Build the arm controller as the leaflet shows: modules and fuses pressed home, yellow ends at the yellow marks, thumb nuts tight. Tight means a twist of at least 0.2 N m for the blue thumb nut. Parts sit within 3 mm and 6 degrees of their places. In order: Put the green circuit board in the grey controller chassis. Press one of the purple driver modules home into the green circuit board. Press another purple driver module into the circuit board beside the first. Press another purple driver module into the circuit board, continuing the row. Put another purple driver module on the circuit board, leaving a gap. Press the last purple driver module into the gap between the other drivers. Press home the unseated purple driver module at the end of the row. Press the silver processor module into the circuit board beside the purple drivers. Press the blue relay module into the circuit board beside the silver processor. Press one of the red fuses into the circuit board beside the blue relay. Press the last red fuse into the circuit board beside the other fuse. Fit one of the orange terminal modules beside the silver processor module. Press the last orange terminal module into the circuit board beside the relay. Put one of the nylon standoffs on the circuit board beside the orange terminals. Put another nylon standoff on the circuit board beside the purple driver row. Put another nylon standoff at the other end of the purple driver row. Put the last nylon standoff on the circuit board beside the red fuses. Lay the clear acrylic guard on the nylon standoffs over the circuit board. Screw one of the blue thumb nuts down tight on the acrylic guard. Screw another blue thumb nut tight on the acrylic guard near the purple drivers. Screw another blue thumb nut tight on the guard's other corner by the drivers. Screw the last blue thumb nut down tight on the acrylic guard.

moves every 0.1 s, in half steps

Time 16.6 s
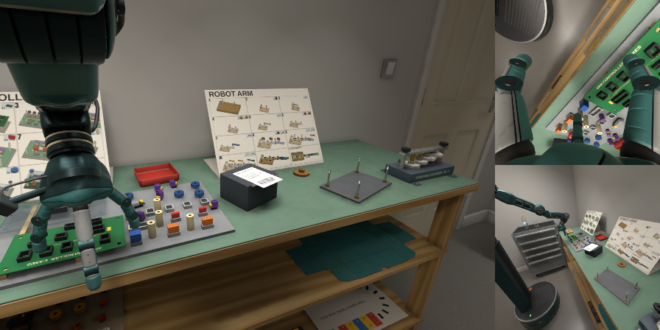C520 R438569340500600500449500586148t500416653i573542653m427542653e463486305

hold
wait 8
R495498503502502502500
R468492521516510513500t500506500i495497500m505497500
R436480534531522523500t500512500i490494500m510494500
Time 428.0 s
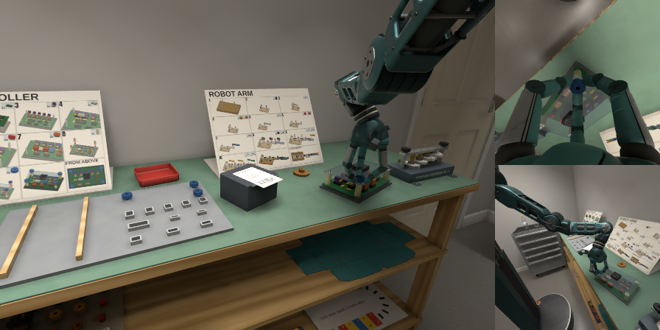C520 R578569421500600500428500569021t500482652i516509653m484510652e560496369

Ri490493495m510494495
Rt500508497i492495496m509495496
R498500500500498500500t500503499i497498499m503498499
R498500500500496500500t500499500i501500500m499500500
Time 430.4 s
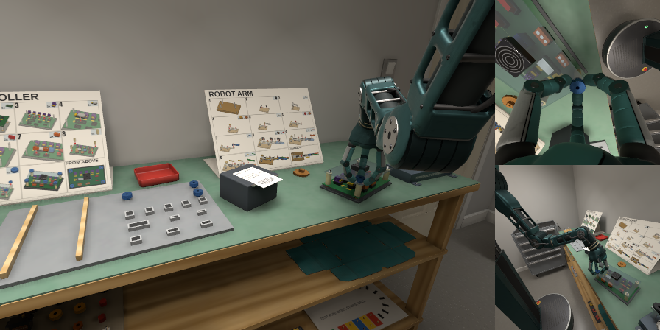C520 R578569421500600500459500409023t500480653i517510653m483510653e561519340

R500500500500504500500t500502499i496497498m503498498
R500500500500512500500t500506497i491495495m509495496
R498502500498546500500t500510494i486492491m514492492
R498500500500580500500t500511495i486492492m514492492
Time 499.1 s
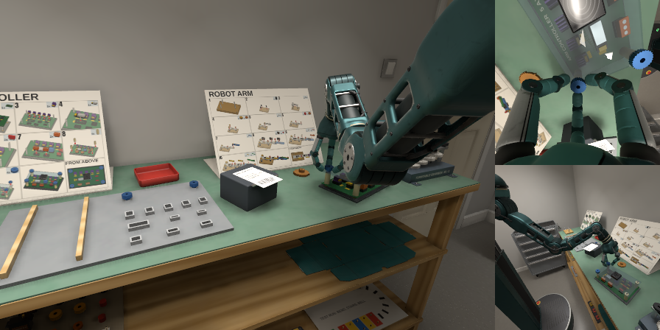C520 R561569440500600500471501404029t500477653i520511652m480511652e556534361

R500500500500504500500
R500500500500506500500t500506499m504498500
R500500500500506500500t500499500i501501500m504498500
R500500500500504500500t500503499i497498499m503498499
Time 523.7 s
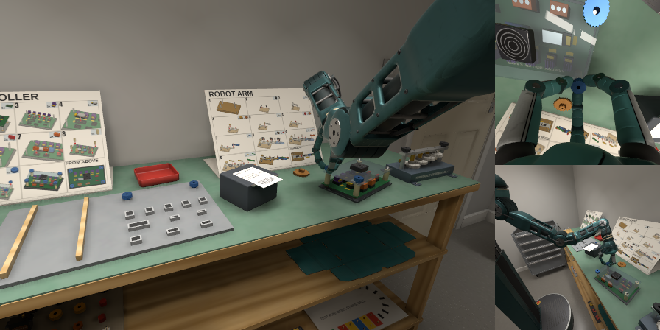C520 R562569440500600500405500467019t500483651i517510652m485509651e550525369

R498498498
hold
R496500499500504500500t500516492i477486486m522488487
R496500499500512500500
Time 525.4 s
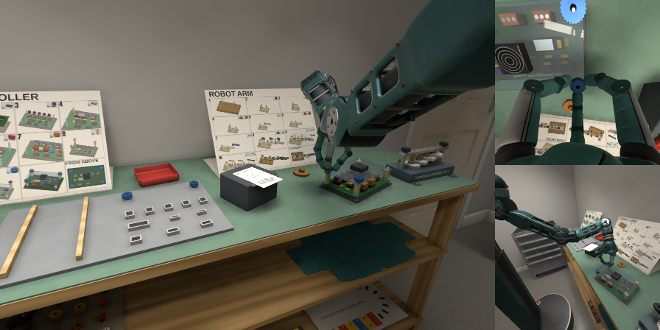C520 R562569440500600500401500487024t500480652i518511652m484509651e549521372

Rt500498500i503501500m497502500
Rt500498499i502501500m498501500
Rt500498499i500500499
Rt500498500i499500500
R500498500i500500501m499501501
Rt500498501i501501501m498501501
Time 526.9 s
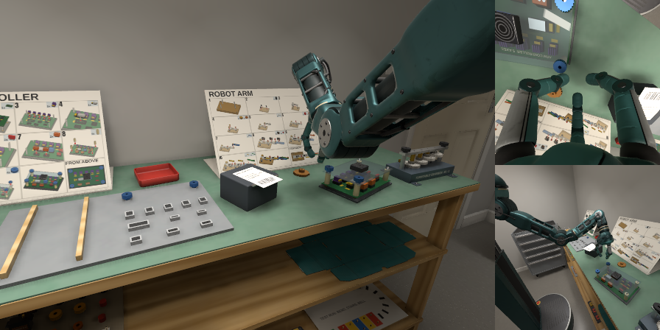C520 R550558435500600500409500459032t500476652i521512653m479512652e544526367

R390500451500428500500
R385502445500428500500
R382500442500426500500
R377500437498426500500
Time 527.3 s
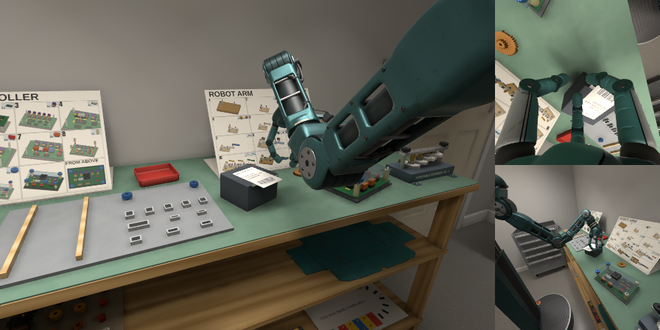C520 R525558423501600501444501417032t500476652i521512653m479512652e535536356

R374500431498428500500
R371502427500428502500
R370502422498426502500
R376500419498430502500
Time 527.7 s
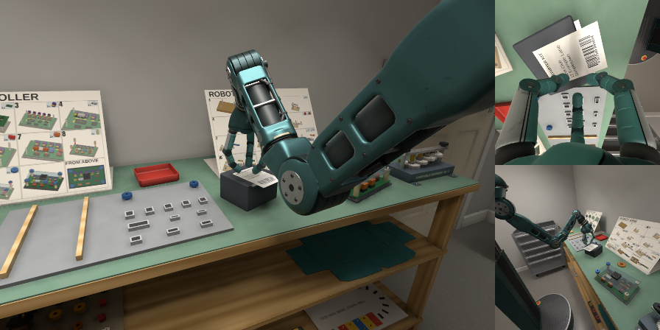C520 R501559409501600501489501401032t500476652i521512653m479512652e526540345

R396500429498442502500
R425500446498458502500
R462500470498478502500
R488500492
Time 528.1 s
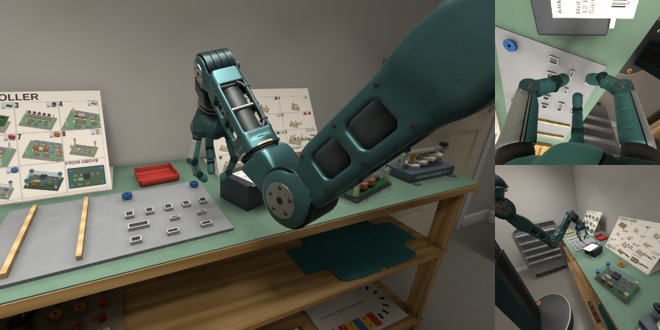C520 R480558395500600500528500404032t500476652i521512653m479512652e521541340

hold
hold
hold
hold
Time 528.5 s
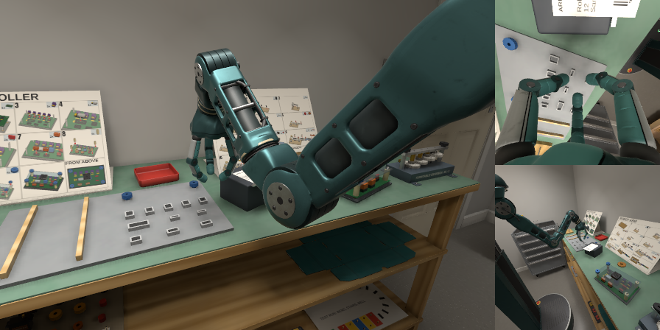C520 R480558395500600500528500404032t500476652i521512653m479512652e521541340

B504500500
B515500500
B529500499
R497506507500500498500 B543500499
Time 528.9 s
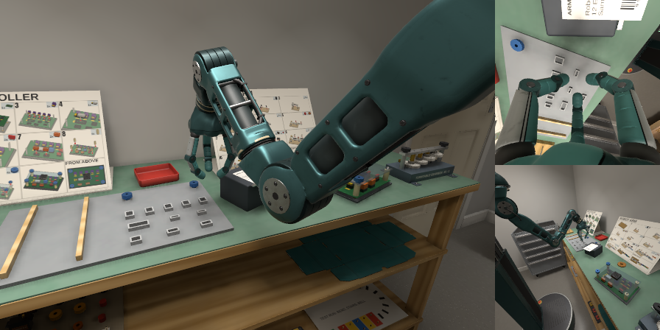C520 R478558400499600500528501404032t500476652i521512653m479512652e518541345

B552500499
B556500499
B555500498
B549500499
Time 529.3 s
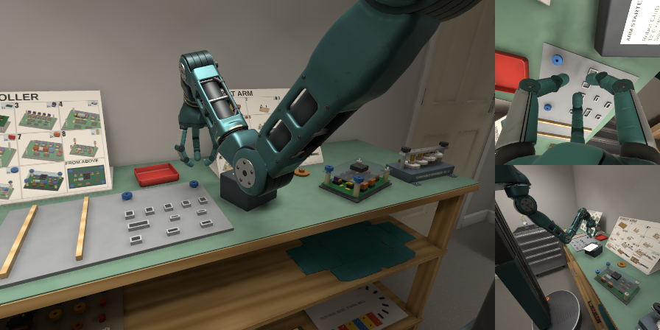C520 R466559422500600500528500404032t500476652i521512653m479512652e507541366

B538500499
B523500500
hold
hold
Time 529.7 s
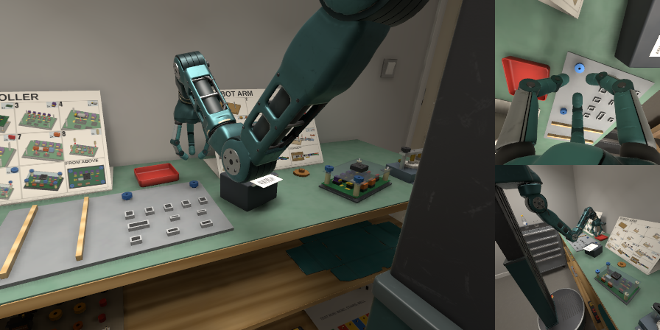C520 R461559433500600499528499404032t500476652i521512653m479512652e502541376

hold
hold
hold
hold
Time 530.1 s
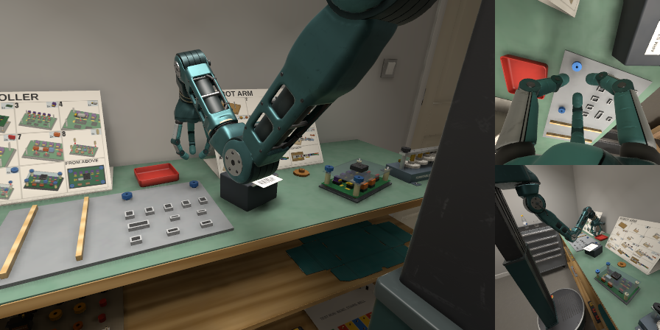C520 R462558431500600500528500404032t500476652i521512653m479512652e502541375

E512500
E537500
E571500
E602500
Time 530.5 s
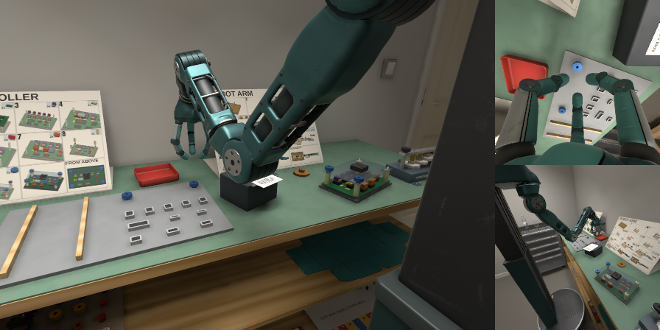C520 R462558431500600500528500404032t500476652i521512653m479512652e502541375

E623500
E627500
E614500
E586500
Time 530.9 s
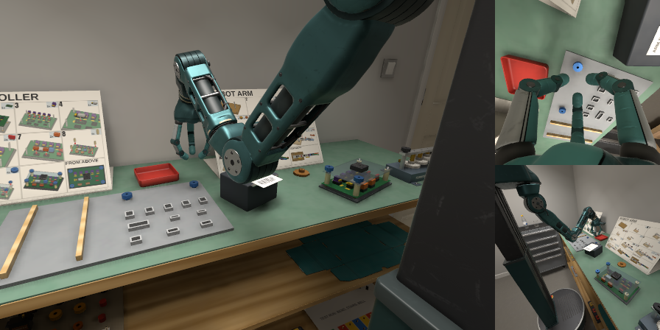C520 R462559431500600500528500404032t500476652i521512653m479512652e502541375

hold
hold
hold
hold
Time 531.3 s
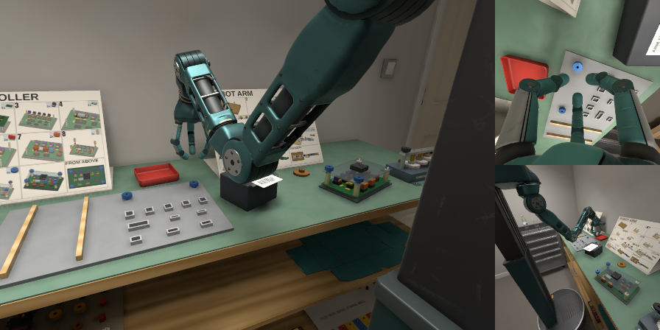C520 R462559431500600500528500404032t500476652i521512653m479512652e502541375

hold
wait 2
R500516500500494500500
R499536502500488500500
R497554500500484500500
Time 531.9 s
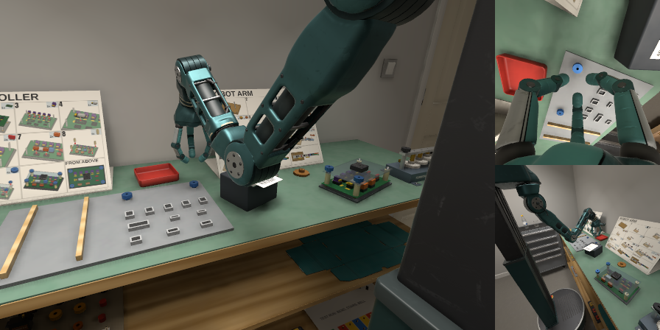C520 R462562431500600500532500405032t500476652i521512653m479512652e503542374

R497564500500482500500
R498558499500482500500
R498546499500486500500
R500536500
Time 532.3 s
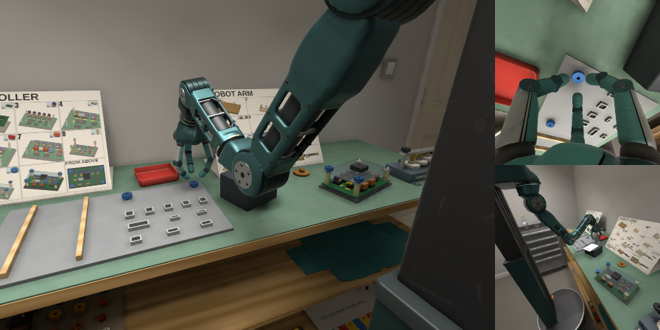C520 R461574431501600500544499410032t500476652i521512653m479512652e507546371

R502534501
R500530500
R500526500
R500516500
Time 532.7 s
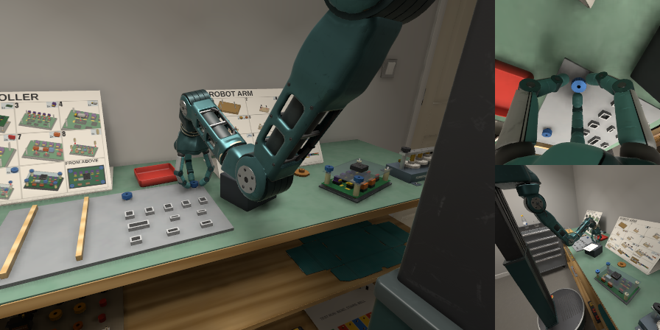C520 R461581431501600500544499410032t500476652i521512653m479512652e509547369

hold
hold
R501500498t500504500i496498500m504498500
hold
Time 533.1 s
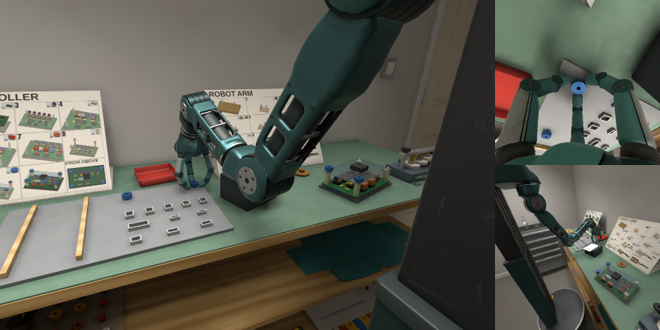C520 R461581431501600500544500410029t500477652i520511652m480511652e509547369

Rt500505500i496498500
Rt500504500i496498500m504498500
Rt500504500i496498500m504498500
R500498500t500501500i499499500m501500500
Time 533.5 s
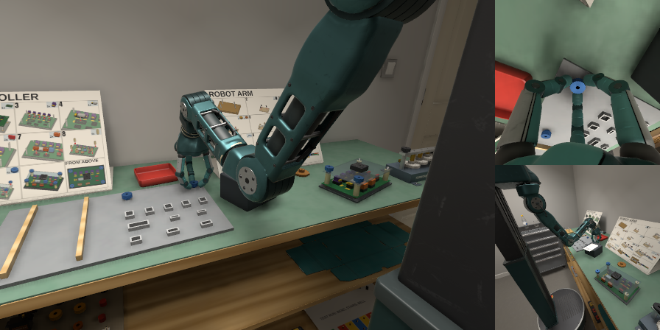C520 R461581431501600500544500410023t500481653i517510653m483510653e509547369

R500494500t500504498i494496497m505497497
R499486502t500508496i489494494m511494494
R499474502t500511495i486492492m514492493
R504462501m513493493
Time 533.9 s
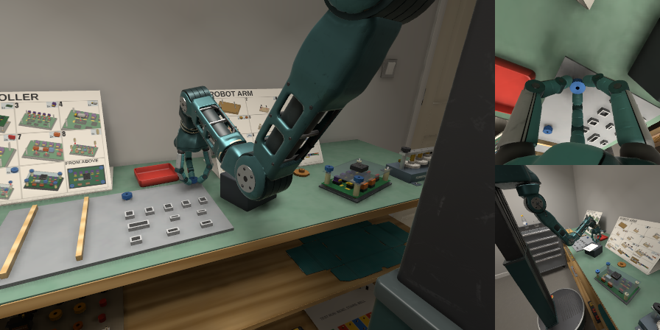C520 R461577431501600500544500410020t500482652i516509652m484509652e508547370

R524442508500504500500
R550426517500512500500
R583424530500520500500
R613432540500528500500m512493494
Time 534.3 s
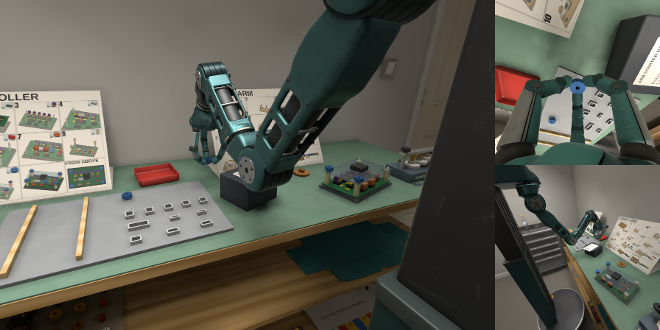C520 R475562436500600501534501406020t500482652i516509652m484509652e510545375

R626454542498532499500
R629478542498534499500
R630494540498536499500
R629500538498536499500
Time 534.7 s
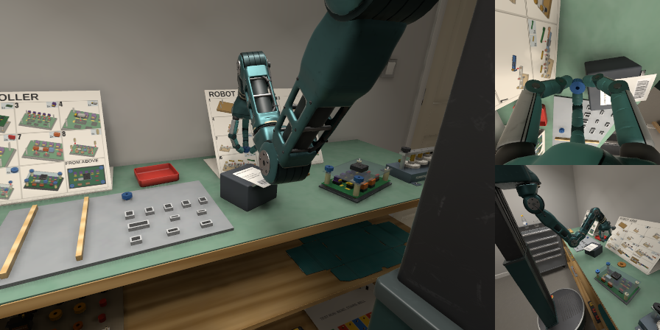C520 R503557445500600500508500400020t500482652i516509652m484509652e519544381

R628500536498534499500
R628500536501532498500
R626500535501532498500
R625500534501532498500
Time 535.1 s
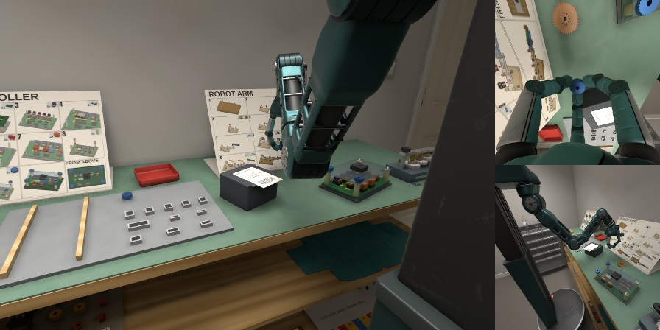C520 R531558453499600499484499401020t500482652i516509652m484509652e531543385

R623498533500530497500
R621500532500528497500
R621500532501526498500
R620500530501524498500
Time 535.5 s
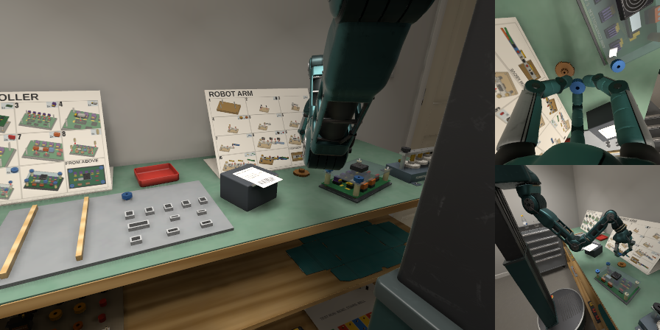C520 R557558460500600499463499407020t500482652i516509652m484509652e542539390

R620498530501524498500
R618498529501522498500
R618500529501524498500
R615500527501528498500
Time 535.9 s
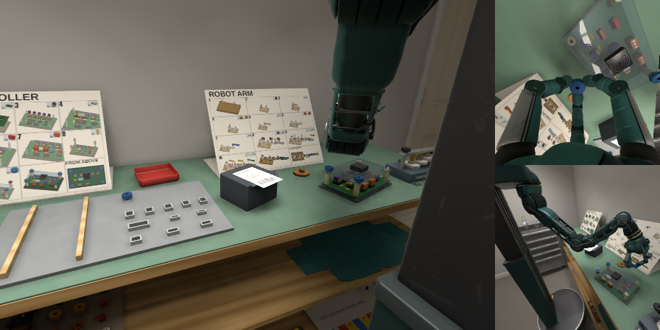C520 R583558466500600499447499415020t500482652i516509652m484509652e554532396

R593498520501524498500
R565498514501516498500
R532500507501508498500
hold
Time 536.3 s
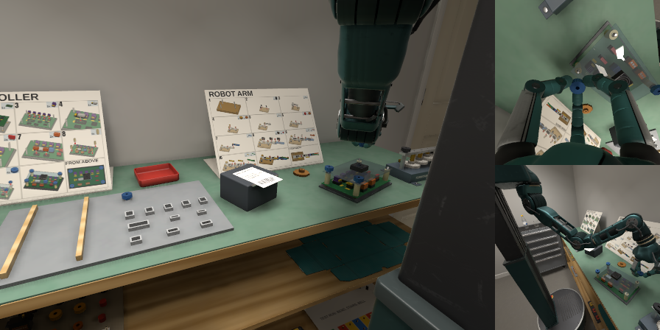C520 R596558468500600499438499421020t500482652i516509652m484509652e562526399

hold
hold
R497506500
R498514499
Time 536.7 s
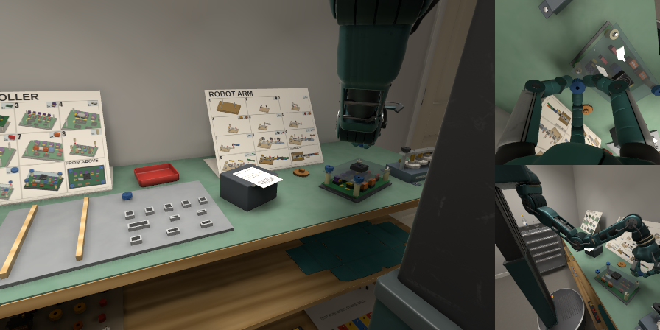C520 R595558468500600499439499421020t500482652i516509652m484509652e561527399

R498518499
R498516499
R500510500
hold
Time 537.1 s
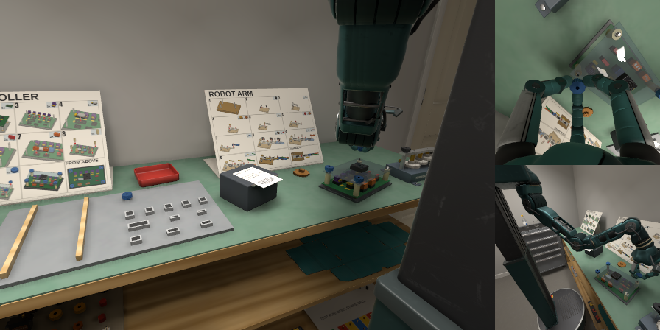C520 R595561468500600499439499421020t500482652i516509652m484509652e561528398

R500500500
hold
R498502499
R500512500
R501524498
R501528498
